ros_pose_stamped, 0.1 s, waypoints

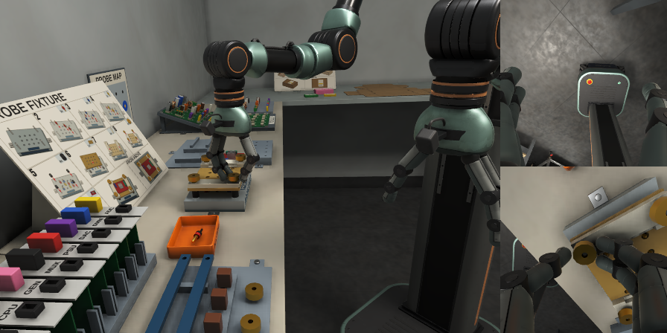R 557 -208 80, 0 0 -100, 34 -94 0, 26, tips 0 -22 145, 12 21 146, -12 21 146. L 484 183 114, 0 0 -100, 0 -100 0, 126, tips 0 75 145, 12 -74 147, -12 -74 147. Base. Camera 941 364 348, -56 -75 -35, -79 61 -5
right_pose: {position: {x: 0.5572, y: -0.2077, z: 0.0803}, orientation: {x: 0.985, y: 0.174, z: 0.001, w: 0.002}}
right_gripper: {position: 0.0263}
right_thumb: {thumb_x: 0.0000, thumb_y: -0.0222, thumb_z: 0.1453}
right_index: {index_x: 0.0115, index_y: 0.0213, index_z: 0.1465}
right_middle: {middle_x: -0.0115, middle_y: 0.0211, middle_z: 0.1464}
left_pose: {position: {x: 0.4839, y: 0.1827, z: 0.1139}, orientation: {x: 1.000, y: 0.000, z: -0.001, w: 0.000}}
left_gripper: {position: 0.1261}
left_thumb: {thumb_x: 0.0000, thumb_y: 0.0751, thumb_z: 0.1454}
left_index: {index_x: 0.0115, index_y: -0.0741, index_z: 0.1465}
left_middle: {middle_x: -0.0115, middle_y: -0.0741, middle_z: 0.1465}
base: {forward: 0.0000, left: 0.0000, turn_left: 0.000}

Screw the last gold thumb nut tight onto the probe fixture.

right_pose: {position: {x: 0.5571, y: -0.2075, z: 0.0801}, orientation: {x: 0.861, y: 0.508, z: 0.001, w: 0.000}}
right_gripper: {position: 0.0258}
right_thumb: {thumb_x: 0.0000, thumb_y: -0.0221, thumb_z: 0.1453}
right_index: {index_x: 0.0115, index_y: 0.0206, index_z: 0.1464}
right_middle: {middle_x: -0.0115, middle_y: 0.0205, middle_z: 0.1463}
left_pose: {position: {x: 0.4846, y: 0.1824, z: 0.1138}, orientation: {x: 1.000, y: 0.000, z: 0.000, w: 0.000}}
base: {forward: -0.0001, left: 0.0001, turn_left: 0.000}
